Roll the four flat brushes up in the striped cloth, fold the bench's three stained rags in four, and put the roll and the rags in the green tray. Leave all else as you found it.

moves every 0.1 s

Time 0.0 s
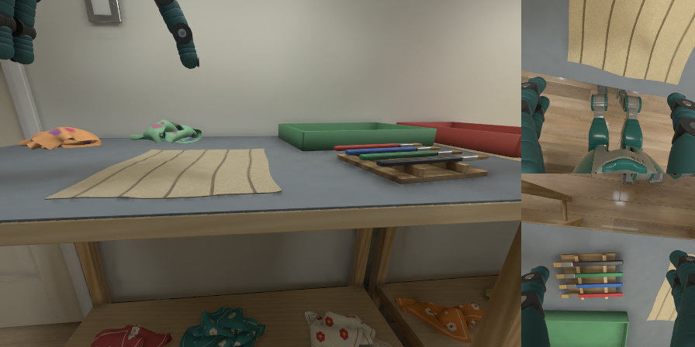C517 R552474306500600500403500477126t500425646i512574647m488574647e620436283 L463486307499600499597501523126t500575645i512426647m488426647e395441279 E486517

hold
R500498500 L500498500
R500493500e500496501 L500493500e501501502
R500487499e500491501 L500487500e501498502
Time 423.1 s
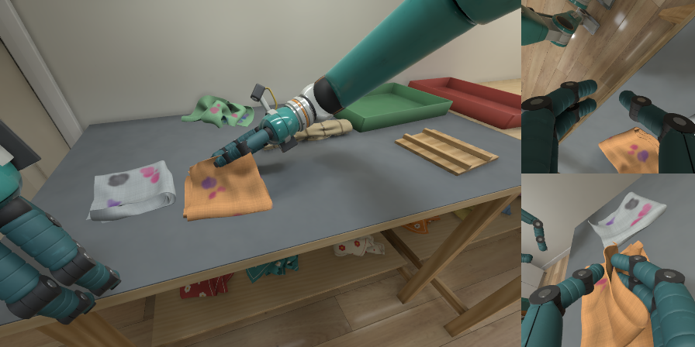C538 R483554330415536462485553584010t500486645i512513646m488513646e559483303 L459548274528596497426524562024t500521646i512480647m488480646e409428257 E485538

R499500504500502500500t500490500i500510500m500510500
R499500506501504500500
R500499508503505500500
R499499509504505500500
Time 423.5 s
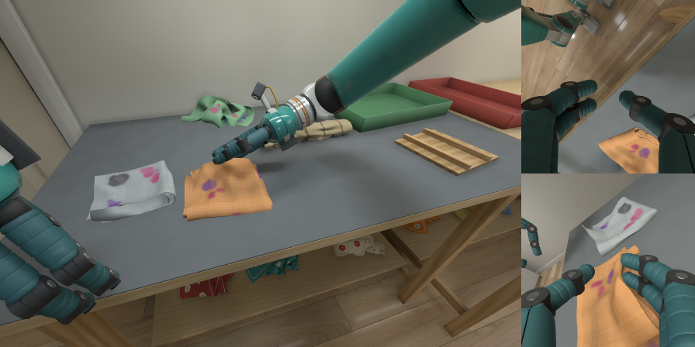C538 R483554333413537467489551585029t500476645i512522646m488522646e560482303 L459548274528596497426524563024t500521646i512480647m488480646e409428257 E485538

R499499509503505500500
R499499509503505501500
R499499510503506501500
R499500509503506500500
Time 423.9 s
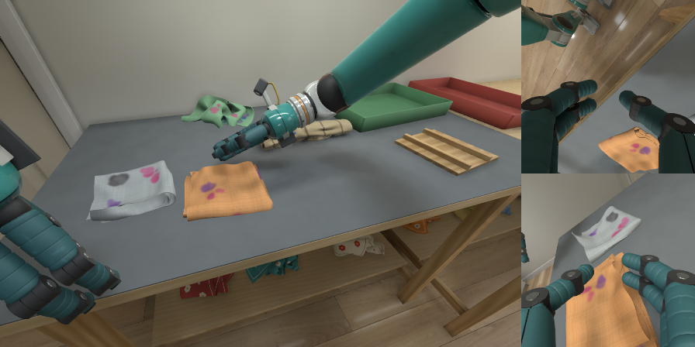C538 R482553338411538476496547588030t500476645i512523647m488523646e562481304 L459548274528596497426524563024t500521646i512480647m488480646e409428257 E485538

R498499509503506500500
R498499510503506500500
R500498509504505500500
R504492507507502497500
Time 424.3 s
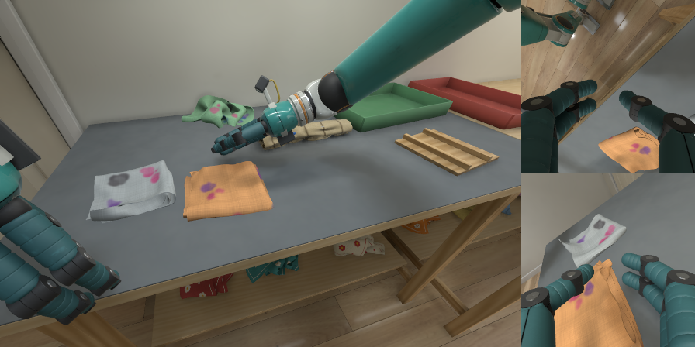C538 R482553342409539485503542591030t500476645i512523647m488523646e564479304 L459548274528596497426524562024t500521646i512480647m488480646e409428257 E485538

R508486504509499493500
R510483504510497491500
R510484503510497491500
R510484503510497490500
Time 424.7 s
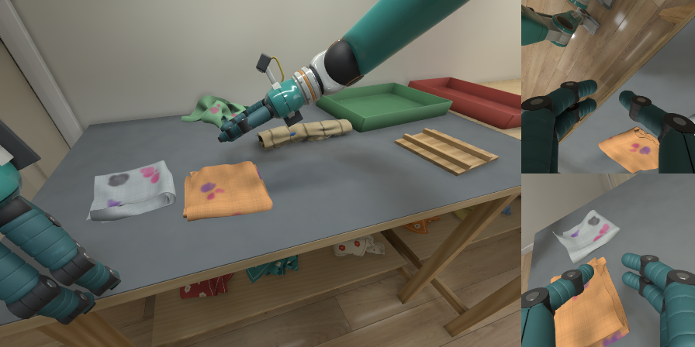C538 R486547344415551489505528596030t500476645i512523647m488523646e568466305 L459548274528596497426524562024t500521646i512480647m488480646e409428257 E485538

R510484503509498491500e500466499
R506490502506499495500e499479499
R502497501502499498500e499493500
hold
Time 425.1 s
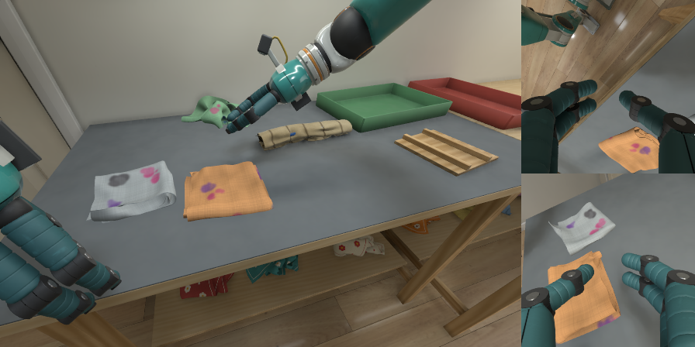C538 R488543345420559493505519598030t500476645i512523647m488523646e568457305 L459548274528596497426524562024t500521646i512480647m488480646e409428257 E485538

hold
hold
hold
B504500500
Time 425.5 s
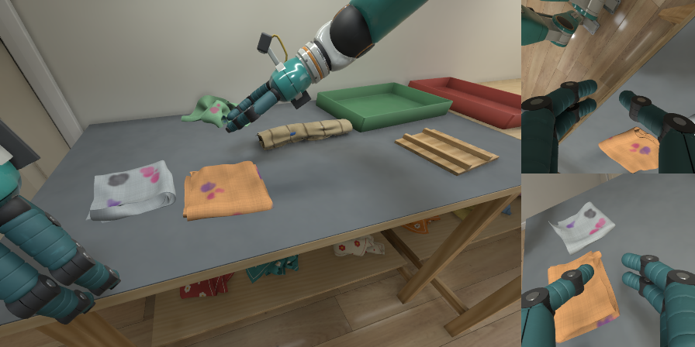C538 R488542345420559492504519598030t500476645i512523647m488523646e568457305 L459547274528596497426524563024t500521646i512480647m488480646e409427257 E485538

B517500500
B533500500
B543500500
B545500500
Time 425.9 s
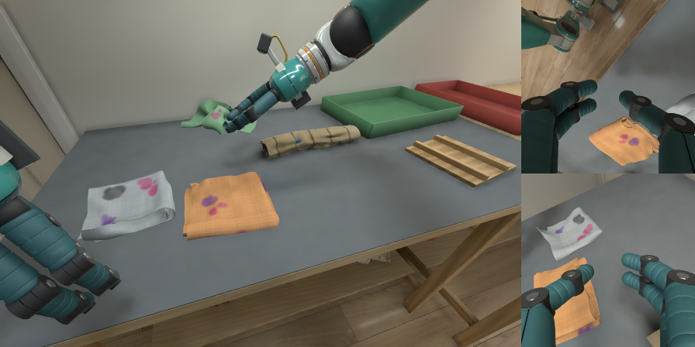C538 R488542345420559493505519598030t500476645i512523647m488523646e568457305 L459548274528596497426523563024t500521646i512480647m488480646e409428257 E485538

B537500499
B521500499
hold
hold
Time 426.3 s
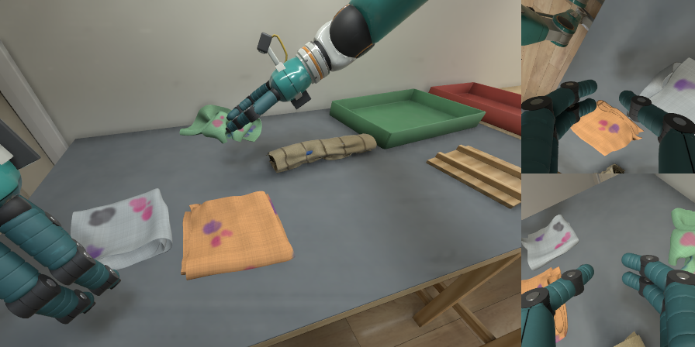C538 R488543345420559492504519598030t500476645i512523647m488523646e568456304 L459548274528596496426524562024t500521646i512480647m488480646e409427256 E485538

hold
hold
hold
hold
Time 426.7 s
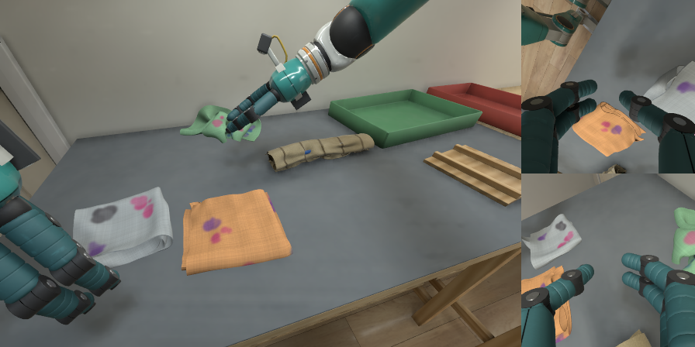C538 R488543345420559492504519598030t500476645i512523647m488523646e568457305 L459548274528596497426524562024t500521646i512480647m488480646e409428256 E485538

hold
hold
hold
hold
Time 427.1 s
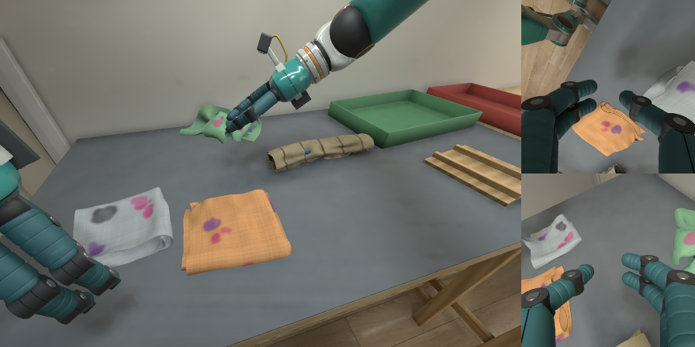C538 R488542345420559492504519598030t500476645i512523647m488523646e568457305 L459547274528596497426524563024t500521646i512480647m488480646e409427257 E485538

hold
R498499502502500501500
R495498505505501501500
R491498510507501502500
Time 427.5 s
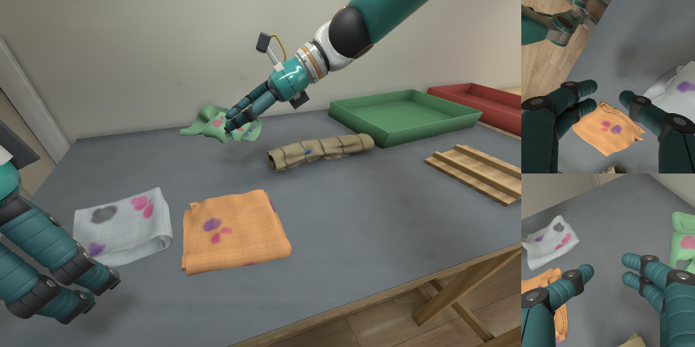C538 R487542346419559495505515599030t500476645i512523647m488523646e568457305 L459547274528596497426524563024t500521646i512480647m488480646e409428257 E485538

R488497513510501503500e497504501
R486497516513502503500e496504501
R484496520516503502500e497505500
R484495523518504501500e497507500
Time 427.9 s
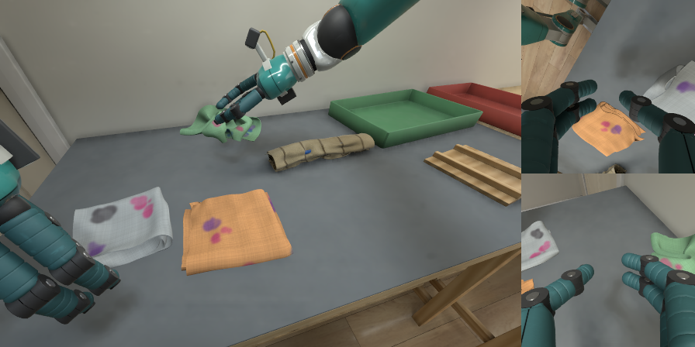C538 R481540354417555508507497600030t500476645i512523647m488523646e567459305 L459547274528596497426523563024t500521646i512480647m488480646e409427257 E485538

R485496524519505500500e498508500
R487496526520505498500e498510500
R489497526520505496500e497511500
R491498525519506494500e497511500
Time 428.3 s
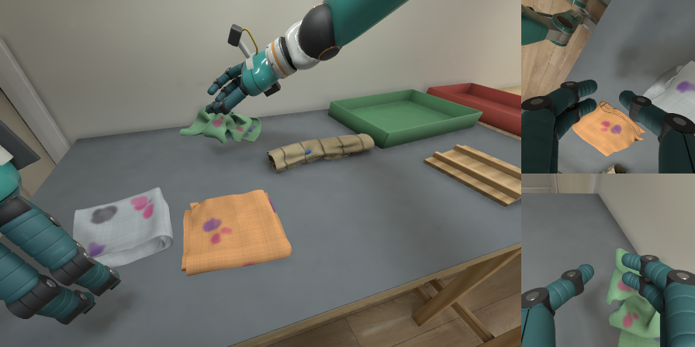C538 R476539365420552529513468594030t500476645i512523647m488523646e565463305 L459548274528596497426523563024t500521646i512480647m488480646e409428256 E485538

R494501523518506491500e497512500
R498503521516506488500
R501505517513504486500
R504509513510503484500e496512500
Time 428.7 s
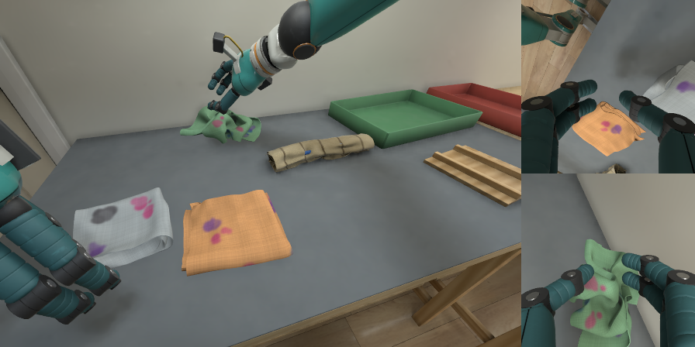C538 R475540375433556548512445583030t500476645i512523647m488523646e563467305 L459548274528596497426524563024t500521646i512480647m488480646e409428257 E485538

R508509509507502482500e499512500
R513513504503500479500e499509500
R514510500501498478500e497505499
R514512493498496479500e497505499
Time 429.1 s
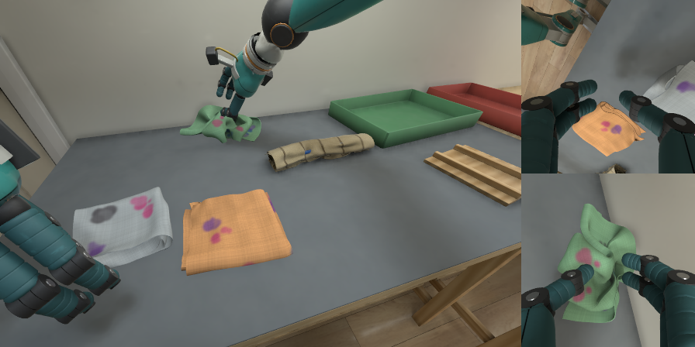C538 R480545377452571551495439579030t500476645i512523647m488523646e562471305 L459547274528596497426524562024t500521646i512480647m488480646e409427257 E485538

R513510488495494481500e497504499
R511511484493492483500e497504500
R512506484492491484500e498500500
R519499488492494485500e499492501
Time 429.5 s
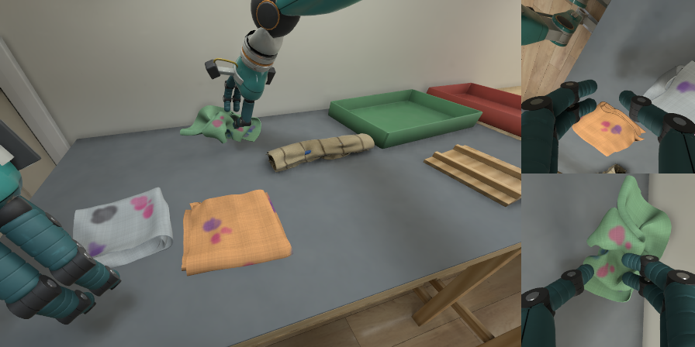C538 R486550370468586539471452583030t500476645i512523647m488523646e561473305 L459548274528596497426524562024t500521646i512480647m488480646e409428257 E485538

R523490493494498486500
R522489494495499488500
R518492493495499490500
R513493495496499492500
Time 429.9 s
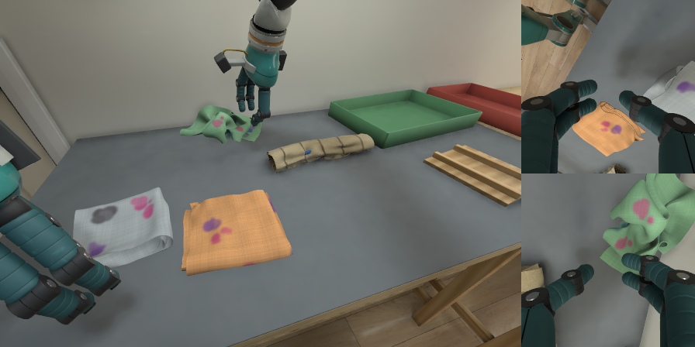C538 R496546366483594531461465585030t500476645i512523647m488523646e562467306 L459548274528596497426524562024t500521646i512480647m488480646e409428257 E485538

R508496497497500495500
R504498499
hold
hold
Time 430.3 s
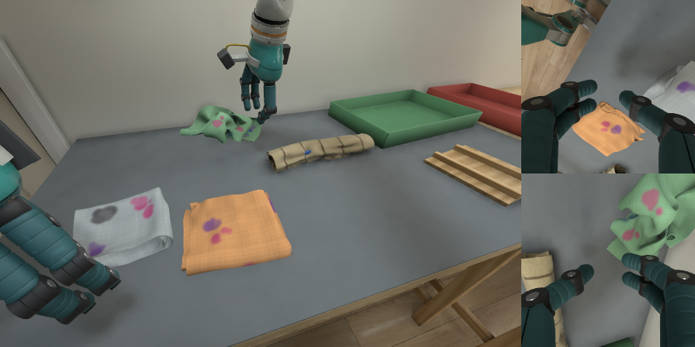C538 R498545365487595528459469586030t500476645i512523647m488523646e562466306 L459548274528596497426524563024t500521646i512480647m488480646e409428257 E485538

hold
R500499501 L500499500
R500498501 L500498500
R500497500e504496505 Le501497502
Re507497510 L500499500e502497505
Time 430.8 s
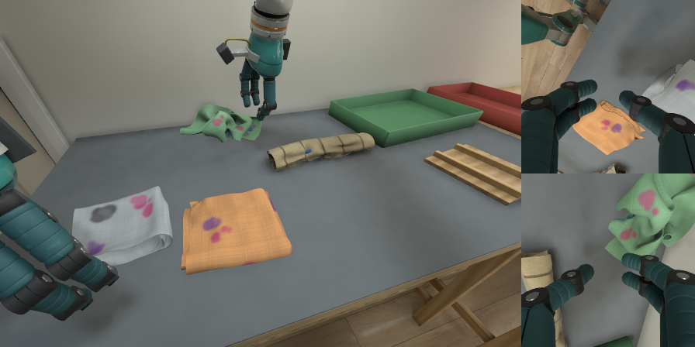C538 R498543366487595528459469586030t500476645i512523647m488523646e562463306 L459546274528596496426524562024t500521646i512480647m488480646e409425257 E485538

R500501500500500500500e510502512 L500500500500500500500e500498506
Re511502512 Le499496502
R500496500e511504511 Le497499500
Re511507511 Le494502498
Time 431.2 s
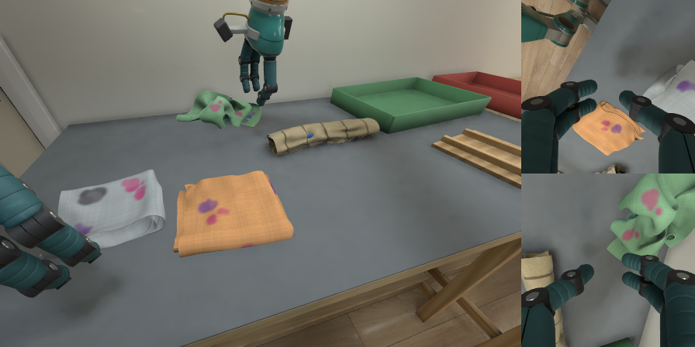C538 R498534366487595528459469586030t500476645i512523647m488523646e566456312 L459536275528596497426524563024t500521646i512480647m488480646e409416259 E485538

Re510509510 Le492505495
Re509511509 L500499500e490507493
R500498501e508511507 Le488509490
Re506513506 Le487512489
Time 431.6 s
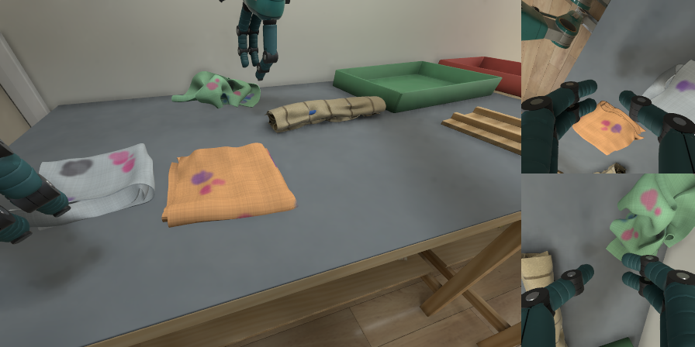C538 R497521367487595528459469586030t500476645i512523647m488523646e570448317 L459524276528596497426523563024t500521646i512480647m488480646e404407258 E485538

R500500500e505513505 L500500500e487514489
Re504512504 Le488514489
R500500500e503511503 L500501500e490513490
Re502509502 Le492512492
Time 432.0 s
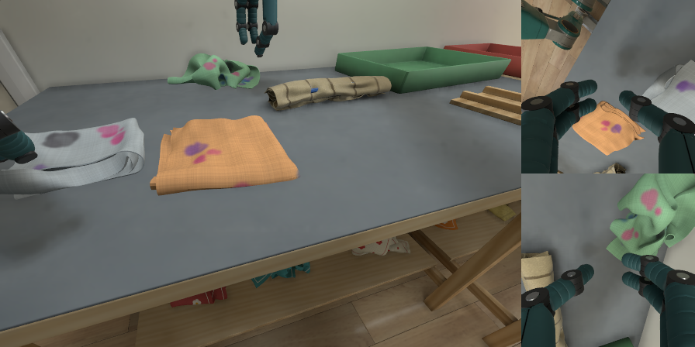C538 R497512369487595529460468586030t500476645i512523647m488523646e572444320 L459514277528596497426523563024t500521646i512480647m488480646e399403254 E485538

R500501500e501508502 Le493510494
R500502500e499506502 L500501500
hold
hold
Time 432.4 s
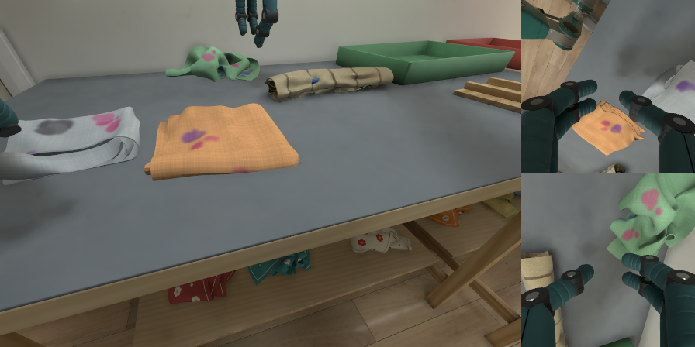C538 R497509369487595528459469586030t500476645i512523647m488523646e572443321 L458511278528596497426523563024t500521646i512480647m488480646e396403252 E485538

hold
hold
hold
hold
R498510504496504499500t500502500i500499500m500499500
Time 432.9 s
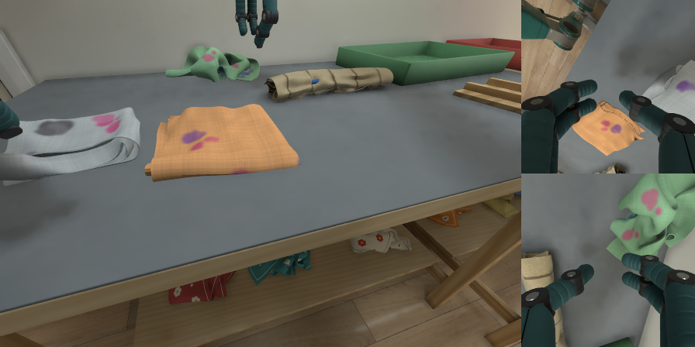C538 R497509369487595528459469586030t500476645i512523647m488523646e572443321 L458511278528596497426523563024t500521646i512480647m488480646e396403252 E485538

R496519508492508497500t500506498i500496499m500496499
R495523511491509496500t500502500i500498500m500499500
R495522511491509497500t500499500i500500501
R496522510491510497500i500502501
